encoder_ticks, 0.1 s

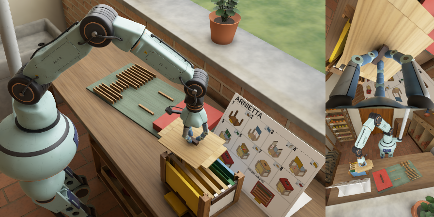R joints 31 39 83 3 54 -59, 497 -296 205, 0 1 -100, 90 44 0, 20, tips 0 -14 150, 15 12 148, -16 11 148. Torso joints 315. Base. Camera 81 -1082 1131, 27 70 -66, 93 -36 0
2399,2496,2989,2087,2662,1378,20,0,-14,150,15,12,148,-16,11,148,315,0,0,2048

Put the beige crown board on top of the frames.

2439,2535,2917,2082,2696,1433,5,0,15,133,5,-9,138,-6,-9,138,315,0,0,2048
